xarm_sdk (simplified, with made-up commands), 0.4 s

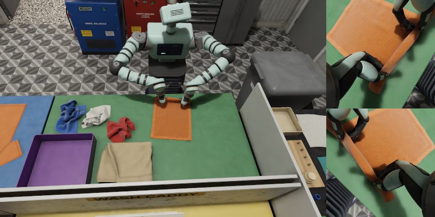R 449 -62 836, -62 7 -78, 79 10 -61, 4, tips 13 32 103, 18 49 105, 3 48 104. L 466 83 836, -62 7 -78, -74 28 61, 3, tips 14 -32 103, 18 -47 104, 3 -49 104. Base. Camera 1321 -165 1953, -58 7 -81, 6 100 5
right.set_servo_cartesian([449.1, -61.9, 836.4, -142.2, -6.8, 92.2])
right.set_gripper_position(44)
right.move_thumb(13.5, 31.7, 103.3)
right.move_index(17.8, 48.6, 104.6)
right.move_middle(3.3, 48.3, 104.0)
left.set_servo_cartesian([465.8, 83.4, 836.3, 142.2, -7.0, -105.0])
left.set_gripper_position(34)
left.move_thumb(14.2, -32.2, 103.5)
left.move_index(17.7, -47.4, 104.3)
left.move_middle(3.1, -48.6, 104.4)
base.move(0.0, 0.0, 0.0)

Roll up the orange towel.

right.set_servo_cartesian([457.2, -62.4, 830.2, -142.3, -6.8, 92.2])
right.set_gripper_position(0)
right.move_thumb(13.8, 39.3, 100.5)
right.move_index(17.3, 44.5, 103.5)
right.move_middle(3.4, 47.8, 104.2)
left.set_servo_cartesian([473.3, 82.3, 829.4, 142.3, -6.9, -104.9])
left.set_gripper_position(0)
left.move_thumb(14.2, -39.1, 101.0)
left.move_index(17.4, -43.5, 102.7)
left.move_middle(3.6, -47.0, 103.6)
base.move(-0.1, -0.2, 0.0)
